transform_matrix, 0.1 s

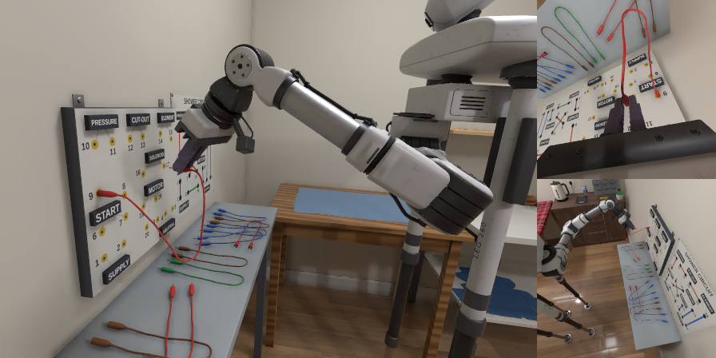R 783 207 1127, 57 -24 -79, 41 91 1, 11. Base. Camera 618 771 1247, 0 -97 -24, -100 -1 6
matrix: -0.717 0.405 0.567 0.783 0.324 0.914 -0.243 0.207 -0.617 0.010 -0.787 1.127; gripper: 0.011
base: 0.000 0.000 0.000

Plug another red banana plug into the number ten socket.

matrix: -0.746 0.180 0.641 0.804 0.143 0.984 -0.110 0.239 -0.651 0.010 -0.759 1.164; gripper: 0.000
